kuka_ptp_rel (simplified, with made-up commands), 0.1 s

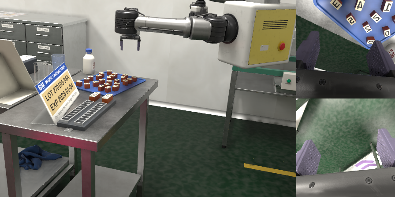R joints 102 27 -89 88 100 -96 62, 561 -108 301, 0 0 -100, 0 -100 0, 94. L joints 94 62 -94 99 92 -89 10, 522 378 191, 0 0 -100, 46 89 0, 78. Torso joints 337. Base. Camera -1077 1242 572, 80 -50 -35, -51 -86 5

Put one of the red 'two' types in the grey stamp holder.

R: PTP_REL {A1 -0.01, A2 0.03, A3 0.00, A4 0.07, A5 0.01, A6 0.01, A7 0.04}
L: PTP_REL {A1 -1.49, A2 0.10, A3 -0.23, A4 -2.01, A5 -0.93, A6 1.60, A7 -5.78}
L: GRIP(74.5)
